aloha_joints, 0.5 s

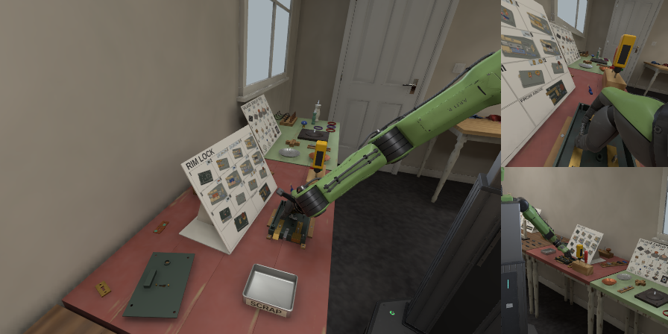R joints 3 39 58 -96 157, 248 -622 33, -1 -44 -90, -96 -25 13, 15, tips 15 25 125, 15 66 126, 6 44 68, -10 41 60. Torso joints 790. Base. Camera 861 -313 550, -71 -54 -45, -62 78 3
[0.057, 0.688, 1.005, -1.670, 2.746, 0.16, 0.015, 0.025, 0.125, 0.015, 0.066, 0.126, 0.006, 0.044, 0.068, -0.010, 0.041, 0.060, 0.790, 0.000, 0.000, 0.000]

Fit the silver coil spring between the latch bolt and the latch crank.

[0.063, 0.682, 0.985, -1.653, 2.747, 0.00, 0.016, 0.032, 0.124, 0.016, 0.058, 0.124, 0.006, 0.044, 0.067, -0.010, 0.041, 0.061, 0.790, 0.000, 0.000, 0.000]
